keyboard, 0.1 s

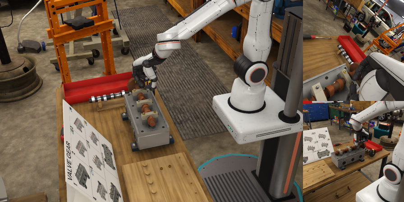R -70 805 1291, 0 100 -1, -68 0 73, 2, tips 24 50 155, 26 84 157, 9 62 105, -14 57 94, -30 56 84. Base. Camera 958, -3 56 83, 100 5 0

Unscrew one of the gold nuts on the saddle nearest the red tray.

> e10 x1
